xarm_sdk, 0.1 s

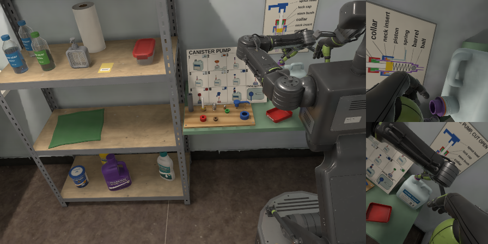R 281 2 1078, 0 0 -100, 100 0 0, 96, tips 15 -12 123, 21 106 124, 4 106 125, -13 107 122, -28 104 102. L 571 60 946, 23 52 -82, -92 40 -1, 22, tips 15 -21 125, 15 -72 126, 7 -43 73, -10 -41 64, -22 -40 58. Base. Camera -793 560 1742, 76 3 -65, -4 -100 -9
right.set_servo_cartesian([281.0, 1.7, 1078.4, -179.9, -0.3, 90.0])
right.set_gripper_position(850)
right.move_thumb(15.0, -12.0, 123.1)
right.move_index(21.1, 105.6, 124.2)
right.move_middle(4.0, 106.3, 125.3)
right.move_ring(-12.5, 106.7, 121.6)
right.move_little(-28.1, 104.4, 102.2)
left.set_servo_cartesian([571.1, 59.6, 945.9, -179.4, 34.6, -113.4])
left.set_gripper_position(190)
left.move_thumb(15.3, -21.4, 124.5)
left.move_index(14.8, -72.4, 125.7)
left.move_middle(6.6, -43.3, 73.3)
left.move_ring(-10.1, -40.8, 63.5)
left.move_little(-21.9, -39.5, 57.5)
base.move(0.0, 0.0, 0.0)

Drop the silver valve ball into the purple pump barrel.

right.set_servo_cartesian([280.9, 1.7, 1078.4, -179.9, -0.3, 90.0])
right.move_thumb(14.9, -12.0, 123.1)
left.set_servo_cartesian([568.2, 59.7, 964.7, -179.6, 27.7, -113.5])
left.set_gripper_position(191)
left.move_thumb(15.0, -20.7, 124.5)
left.move_index(14.7, -72.0, 125.7)
left.move_middle(6.6, -43.5, 74.5)
left.move_ring(-10.1, -40.7, 64.7)
left.move_little(-20.9, -39.5, 59.5)
